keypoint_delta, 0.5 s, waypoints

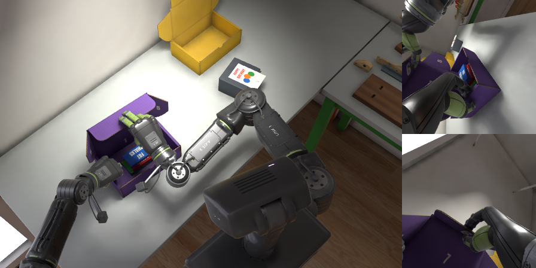R -216 1003 655, -61 36 71, -23 -93 28, 10, tips 16 36 124, 25 61 126, 9 61 128, -9 43 56, -22 42 51. L -282 1172 559, -19 91 36, -77 10 -63, 7, tips 15 -34 124, 24 -56 126, 5 -56 126, -10 -42 56, -22 -42 51. Base. Camera 1234, 0 85 52, 100 0 0

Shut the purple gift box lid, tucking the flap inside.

R510408490555604435501541498t499471501i499524499m498524498r499498507l500498506 L499500500470504475532496526t500519500i500479500m500478500r500502506l500501504 B500500500
